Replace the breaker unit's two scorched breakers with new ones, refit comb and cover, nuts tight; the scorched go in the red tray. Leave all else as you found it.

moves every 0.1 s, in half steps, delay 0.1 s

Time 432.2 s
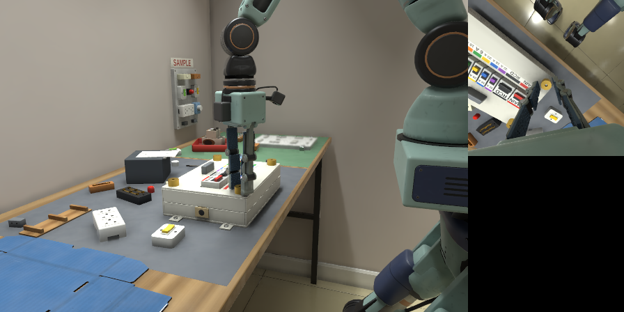C514 R500557426500600500564500423034e554419433

R500502500498382500500
R500500500500384502500
R500500500500386502500e505514544
R500500500500382500500
R500500500498384500500
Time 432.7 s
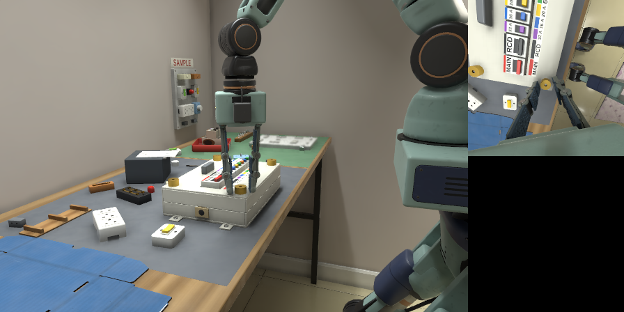C514 R500557426500600500599500511034e555422444

R500500500498384500500
R500500500498384502500
R500500500500384502500
R502500500500384502500
R500502500498386500500
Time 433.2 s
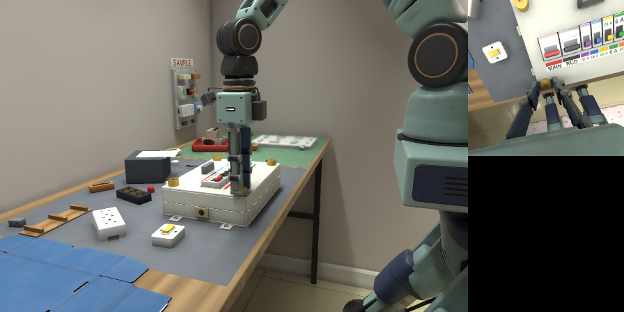C514 R500557427500600500525500597034e556427457

R500502500498396500500
R500500500500418502500
R500500500500446502478
R500500500500476500500
hold
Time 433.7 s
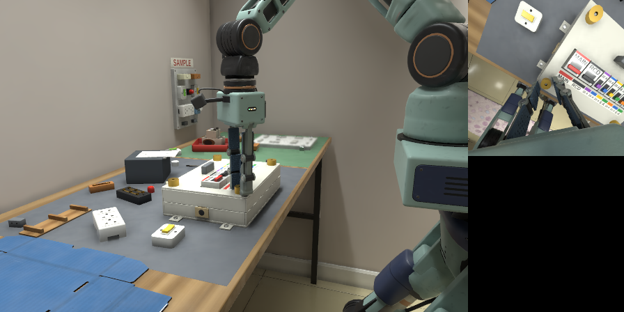C514 R500557427500600500453500588033e557434467

hold
hold
hold
hold
hold
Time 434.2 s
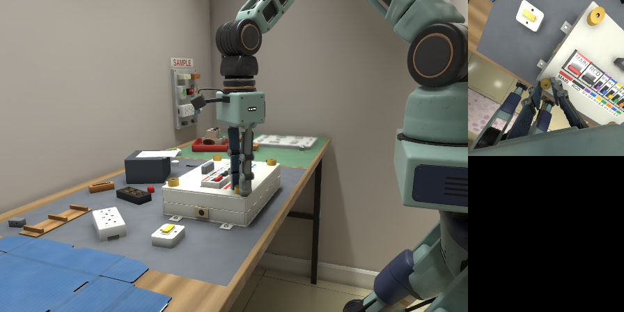C514 R500557427500600500451500587024e557435467

R500500500500518500500
R500500500500548500500
R500500500500576498500
R500500500500600498500
R500500500500612498500
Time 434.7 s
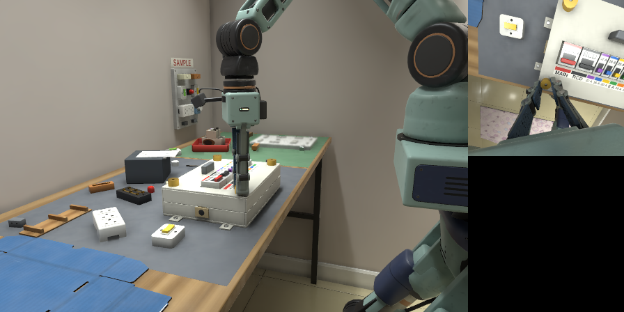C514 R500557427500600500492500600024e557431463

R500500500500614498500
R500500500502616498500
R500500500502618498500
R500500502502616498500
R500500502502616498500e494484460
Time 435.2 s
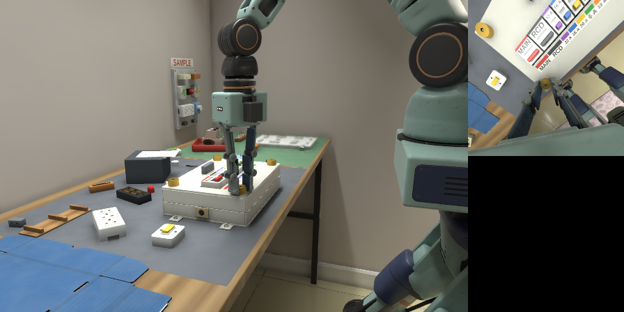C514 R500557426500600499585501553023e556424450

R500500502502616498500
R500500502501618496500
R500500502501616496500
R502498502501616496500
R502498502501616496500
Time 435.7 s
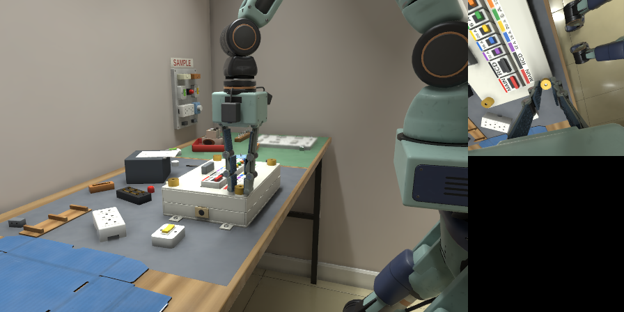C514 R500557426499600499586500449023e555420439

R502498502501616496500
R502498502502616498500
R502498502500616498500
R502498502500616498500
R502498502500616498500e497498478
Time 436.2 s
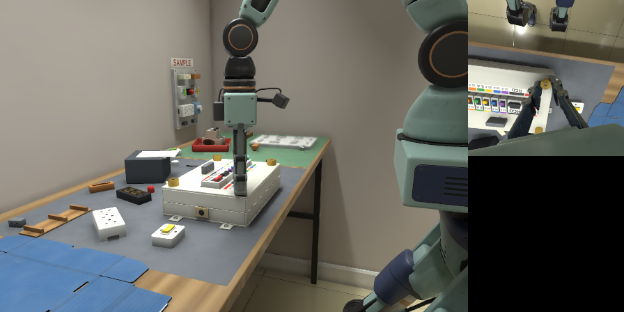C514 R500557426499600500494500400023e553418429

R502498502500616498500
R502498502500618498500
R502498500500616498500
R502498500500616498500
R502496500502614500500
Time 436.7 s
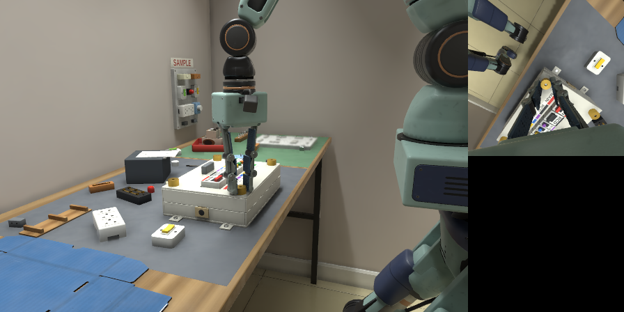C514 R500557426500600499409500459023e552417422

R502496500502618498500
R502496500500618498500
R502496500500618500500
R502496500502618500500
R500498500502620500500e498502476
